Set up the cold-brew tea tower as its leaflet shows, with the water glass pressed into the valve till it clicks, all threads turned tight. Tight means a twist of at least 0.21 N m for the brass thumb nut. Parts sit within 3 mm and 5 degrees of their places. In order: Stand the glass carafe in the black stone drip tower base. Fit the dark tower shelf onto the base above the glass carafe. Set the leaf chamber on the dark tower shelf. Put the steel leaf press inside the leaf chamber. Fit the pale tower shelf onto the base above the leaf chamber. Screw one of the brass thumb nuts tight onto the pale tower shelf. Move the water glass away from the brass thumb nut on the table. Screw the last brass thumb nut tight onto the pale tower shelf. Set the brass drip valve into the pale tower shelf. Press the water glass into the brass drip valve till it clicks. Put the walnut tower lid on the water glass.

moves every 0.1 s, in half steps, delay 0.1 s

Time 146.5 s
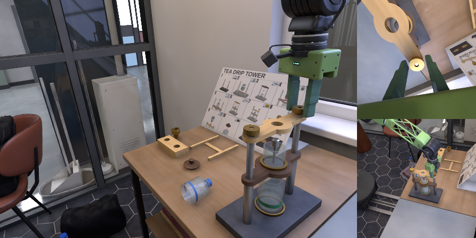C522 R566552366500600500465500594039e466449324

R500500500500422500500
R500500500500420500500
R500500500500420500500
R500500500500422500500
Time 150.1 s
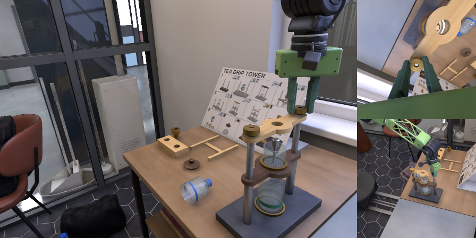C522 R566552366500600500402500522027e466449325

R501500502500578500500
R502500500500578500500
R502500500500580498500
R502500500500580498500
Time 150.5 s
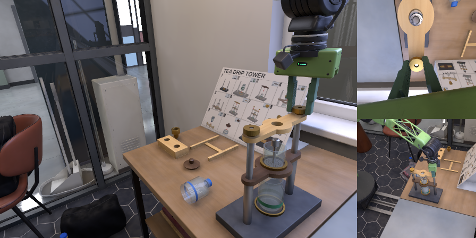C522 R566552366500600500433500574027e466450325

R502500500500580500500
R502500500500580500500
R502500500500580498500
R502500500500578498500
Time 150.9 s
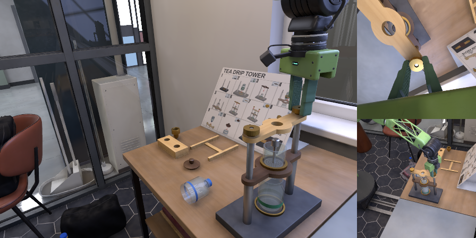C522 R566552366500600500489500599027e466450325

R502500500500578500500
R502500500500580500500
R502500500500580498500
R502500500500580498500
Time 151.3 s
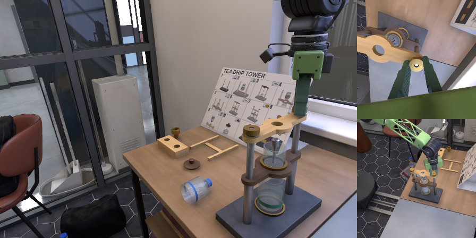C522 R566552366500600500548500588027e466450325

R502500500500580500500
R502500500500580500500
R500500500500580498500
R500500498500578498500
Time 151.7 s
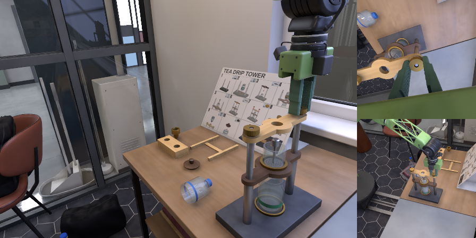C522 R566552366500600500590500544027e466450325

R500500498500578500500
R500500500500580500500
R500500500500580498500
R500500500500580498500
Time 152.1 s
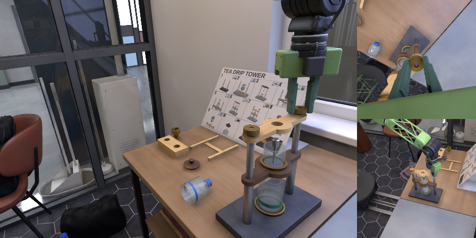C522 R566552366500600500599500484027e466450325

R500500498500580500500
R500500498500580500500
R500500500500568500500
R500500500500538500500
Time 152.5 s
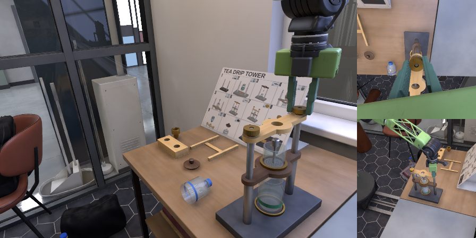C522 R566552366500600500571500429027e466450325

hold
hold
R500500500500466500512
R500500500500432500500
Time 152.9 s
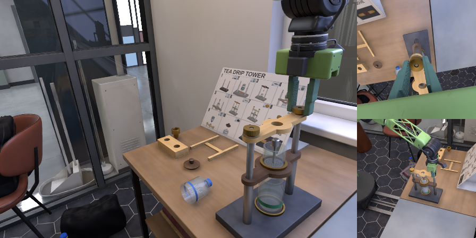C522 R566552366500600500558500419027e466450325

R500500500500420500500
R500500500500420500500
R500500500500420500500
R500500500500420500500
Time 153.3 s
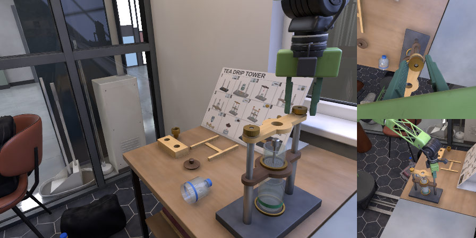C522 R566552366500600500593500463039e466450325

R500500500500420500500
R500500500500420500500
R500500500500420500500
R500500500500420500500
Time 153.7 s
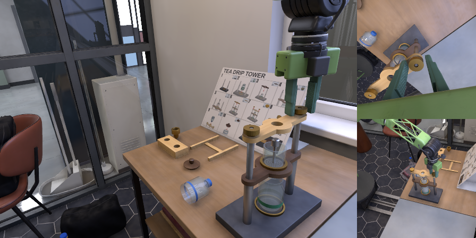C522 R566552366500600500597500524039e466450325

R500500500500420500500
R500500500500422500500
R500500500500422500500
R500500500500420500500
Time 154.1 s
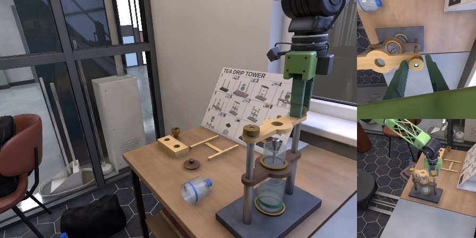C522 R566552366500600500571500571039e466450324

R500500500500420500500
R500500500500420500500
R500500500500420500500
R500500500498420500500
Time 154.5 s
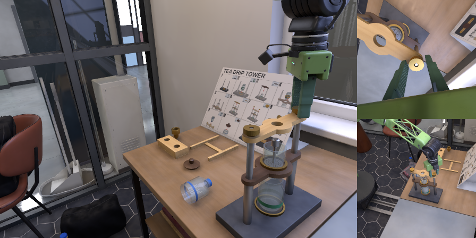C522 R566552366500600500509500600039e466450324

R500500500498420500500
R498500500500420500500
R500500500500422500500
R500498500500422500500
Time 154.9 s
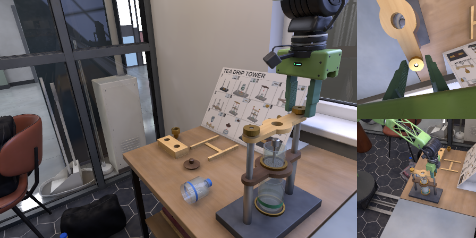C522 R566552366500600500456500590039e466449325

R500500500500420500500
R500500498500420500500
R500500500500420500500
R500500502500420500500
